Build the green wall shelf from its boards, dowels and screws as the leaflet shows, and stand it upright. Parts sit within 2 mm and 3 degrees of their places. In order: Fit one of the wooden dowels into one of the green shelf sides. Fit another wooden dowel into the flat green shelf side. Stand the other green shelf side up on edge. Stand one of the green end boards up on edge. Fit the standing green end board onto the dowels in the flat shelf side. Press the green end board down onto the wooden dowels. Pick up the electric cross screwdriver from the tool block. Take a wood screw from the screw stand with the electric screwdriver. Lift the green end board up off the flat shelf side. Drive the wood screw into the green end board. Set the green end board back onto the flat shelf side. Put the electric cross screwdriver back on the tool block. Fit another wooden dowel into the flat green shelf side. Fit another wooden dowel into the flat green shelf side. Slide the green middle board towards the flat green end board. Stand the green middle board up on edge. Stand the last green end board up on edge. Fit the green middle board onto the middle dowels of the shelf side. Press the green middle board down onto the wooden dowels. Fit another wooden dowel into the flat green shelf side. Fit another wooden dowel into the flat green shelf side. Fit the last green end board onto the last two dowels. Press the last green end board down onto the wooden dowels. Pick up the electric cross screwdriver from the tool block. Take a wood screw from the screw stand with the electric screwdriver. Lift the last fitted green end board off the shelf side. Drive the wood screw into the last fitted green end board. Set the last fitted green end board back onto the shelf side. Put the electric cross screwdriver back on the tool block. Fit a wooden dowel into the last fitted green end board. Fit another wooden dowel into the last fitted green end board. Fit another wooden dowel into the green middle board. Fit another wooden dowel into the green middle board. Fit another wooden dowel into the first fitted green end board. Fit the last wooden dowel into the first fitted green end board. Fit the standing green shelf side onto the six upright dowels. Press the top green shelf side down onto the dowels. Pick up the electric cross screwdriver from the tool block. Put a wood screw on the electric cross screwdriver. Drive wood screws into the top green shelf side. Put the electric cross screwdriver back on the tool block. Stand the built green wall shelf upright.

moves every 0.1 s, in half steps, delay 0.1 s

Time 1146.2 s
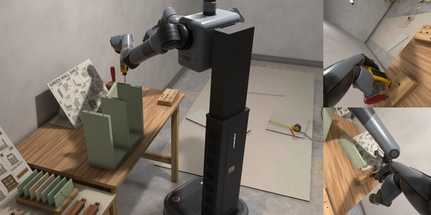C529 R487680770498597524400500490044t516516623i526577624m506577624r485578621e600646779 L442717788481598509451498413035t522478623i526427625m506428625r486436620e461664679

L502526499
L502538499
L500538500
L500534500
L500528500
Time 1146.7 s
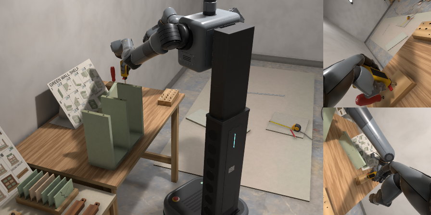C529 R487680771498597524400500490044t516516623i526577624m506577624r485578621e600646779 L442727788482598508451498413035t522478623i526427625m506428625r486436620e464665681

L502520499
L502514499500500500500
L502508499
hold
hold
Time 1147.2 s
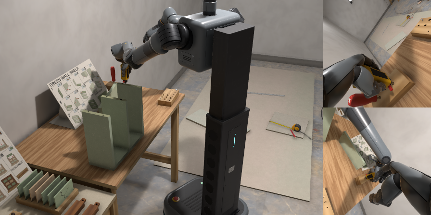C529 R487680770498597524400500490044t516516623i526577624m506577624r485578621e600646779 L442731788482598508451498413035t522478623i526427625m506428625r486436620e466665682

hold
L499496498
Lt503455480i498528491m500515495r500506498
Lt500484496i499510498m500505498r500502499
Lt500501500i500499500m500499500r500499500
Lt500501500
Lt500501500i500498500m500498500r500498500
Lt500501499i500498500m500498500r500497500
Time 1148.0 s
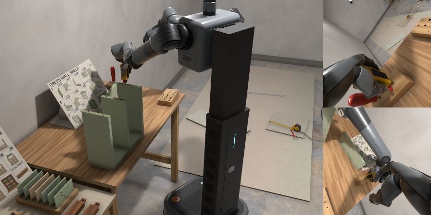C529 R487680770498597524400500490044t516516623i526577624m506577624r485578621e600646779 L442731788482598508451498413040t522482623i526425625m506427625r486435621e465665682

Lt499504499i501495500m500494500r499492500
Lt497510500i501491500m500490500r499486500
Lt496513501i501487500m500486500r499484501
Lt496512501i501487500m500487500r498483500
Lt498507500i501493499m500493499r499489500
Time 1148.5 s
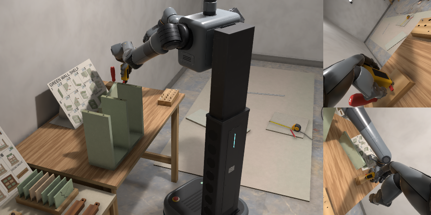C529 R488680770498597524400500490044t516516623i526577624m506577624r485578621e600646779 L442730788482598508451498413063t519493624i527413625m506414625r484419621e465665682

Li500499500m500498500
Lt499500500i500502500
Lr500499500
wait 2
L502496499
L503482498
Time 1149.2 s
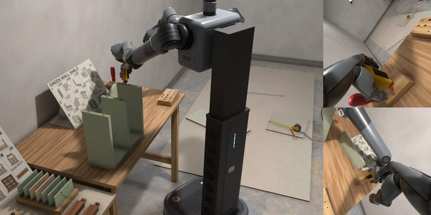C529 R488680770498597524400500490044t516516623i526577624m506577624r485578621e600646779 L442730788482598508451498413070t517497624i527410625m506410625r484410621e465666682

L508462498
L511438496
L515422494
L517412493
L518406495
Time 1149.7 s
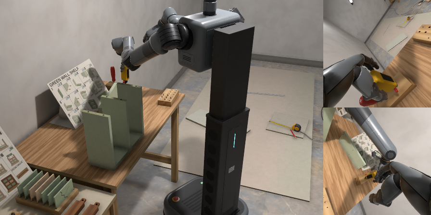C529 R487680770498597524400500490044t516516623i526577624m506577624r485578621e600646779 L445716786481598509451498413070t517497624i527410625m506410625r484410621e460665676

L512402498
L506404499
L500410500
L501418502
L501434502
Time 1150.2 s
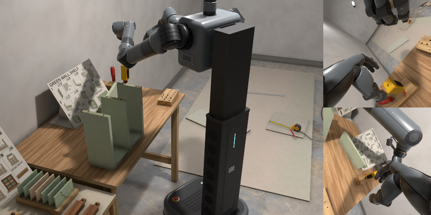C529 R488680770498597524400500490044t516516623i526577624m506577624r485578621e600646779 L447691786481598509450498413070t517497624i527410625m506410625r484410621e456659676

L500452500
L500476500
hold
hold
hold
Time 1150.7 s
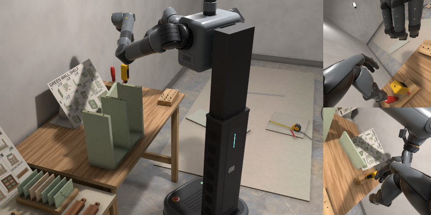C529 R487680770498597524400500490044t516516623i526577624m506577624r485578621e600646779 L447682786481598508450498413070t517497624i527410625m506410625r484410621e455657677

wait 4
L500502500
hold
hold
hold
B497500501
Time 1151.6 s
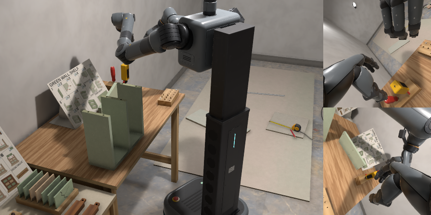C529 R488680770498597524400500490044t516516623i526577624m506577624r485578621e600646779 L447683786482598508450498413070t517497624i527410625m506410625r484410621e455657677

B489500502
B476500505
B464500508
B454499511
B445499513
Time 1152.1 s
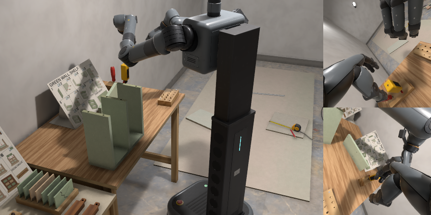C529 R494680758497597523401500488044t516516623i526577624m506577624r485578621e607646769 L453683773482598507452498412070t517497624i527410625m506410625r484410621e464657664

B439499513
B436499512
B436499513
B437499513
B441499512
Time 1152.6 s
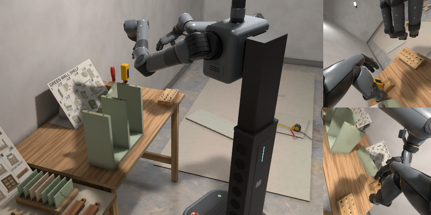C529 R511680728496597524401500483044t516516623i526577624m506577624r485578621e623646745 L470683740481598507457498410070t517497624i527410625m506410625r484410621e485657633

B449499511
B458500508
B469500505
B482500503
B494500503
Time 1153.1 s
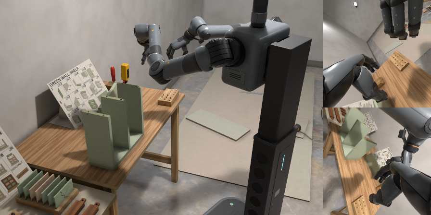C529 R523679710495597524402500480044t516516623i526577624m506577624r485578621e633646731 L481682721480598507459498409070t517497624i527410625m506410625r484410621e499657615

B499500507
B501500516
B501500527
R499496494 L499496494 B500500537
B499500545
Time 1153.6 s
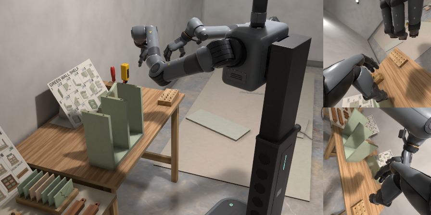C529 R515680705494597523404500473044t516516623i526577624m506577624r485578621e625646732 L473683713480598505466498406070t517497624i527410625m506410625r484410621e499657607

L498498494 B500500553
B500500559
R498502501 B500500566
L500500498500498500500 B500500572
R499498496 B500500576
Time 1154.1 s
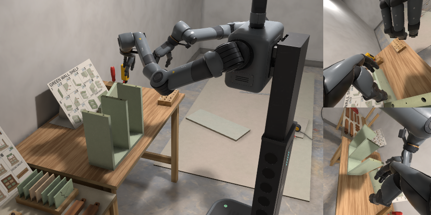C529 R496680680489597521412500452044t516516623i526577624m506577624r485578621e596646732 L452682678480598500489498401070t517497624i527410625m506410625r484410621e502657581

B500500579
B500500581
L500500500 B500500583
R502500500500498500500 B500500583
B500500581
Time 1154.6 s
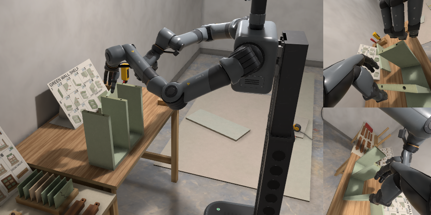C529 R479680642483597517431500428044t516516623i526577624m506577624r485578621e559646722 L438683627481598494519498402070t517497624i527410625m506410625r484410621e515657550

B500500578
B500500574
B500500569
B500500563
R501500503 B500500556
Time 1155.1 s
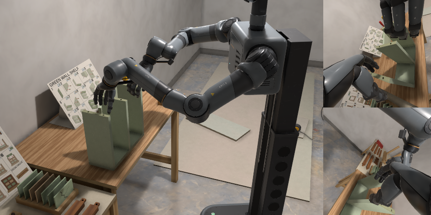C529 R475680605479597511453500412044t516516623i526577624m506577624r485578621e531646704 L439682580483598489545498410070t517497624i527410625m506410625r484410621e534657526

L501500503 B500500547
B500500539
L500500504 B500500530
R500500504500502500500 B500500521
L499498504 B500500510
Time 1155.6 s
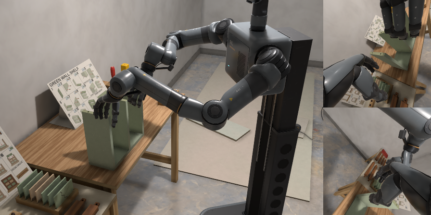C529 R476680587478597509465500406044t516516623i526577624m506577624r485578621e518646692 L445683557484598487556498417070t517497624i527410625m506410625r484410621e546657517

R499500504 L499498504500502500500
hold
hold
hold
hold
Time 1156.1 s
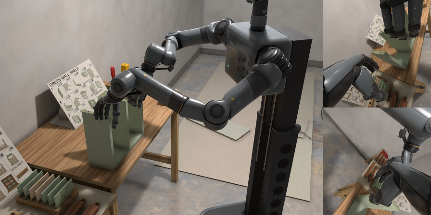C529 R476680587478597508465500406044t516516623i526577624m506577624r485578621e518646692 L445682557484598487556498417070t517497624i527410625m506410625r484410621e546657516

hold
R500508500e500508500 L500508500e500508500
R500520500e500522500 L500520500e500522500
R500536500e500536500 L500536500e500536500
R500546500e502544501 L500546500e500544500
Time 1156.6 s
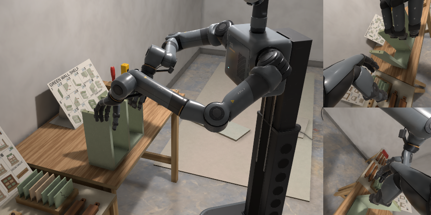C529 R476684587478597508465500406044t516516623i526577624m506577624r485578621e518650692 L445687557484598487556498417070t517497624i527410625m506410625r484410621e546661516

R500556500e502550501 L500556500e502548501
R500550500e502546501 L500550500e502546501
R500542500e500542500 L500542500e500542500
R500540500e500542500 L502540501e500542500
R500540500e500542500 L500540500e500542500
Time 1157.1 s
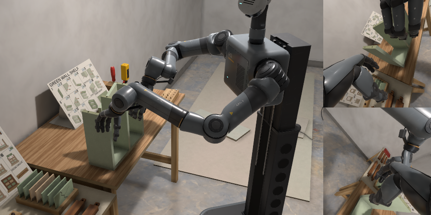C529 R476697587478597509465500406044t516516623i526577624m506577624r485578621e518662692 L445700557484598487556498417070t517497624i527410625m506410625r484410621e546673517

R500542500e500542500 L500542500e500542500
R500540500e500542500 L500540500e500542500
R500542500e500542500 L500542500e500542500
R502536501e500540500 L500536500e498540499
R502524501e497532501 L500524500e498534499
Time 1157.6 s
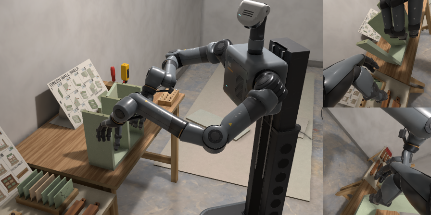C529 R476708587478597509465500406044t516516623i526577624m506577624r485578621e518674692 L445711557484598487556498417070t517497624i527410625m506410625r484410621e546685517

R500510500 L500510500
hold
hold
hold
hold
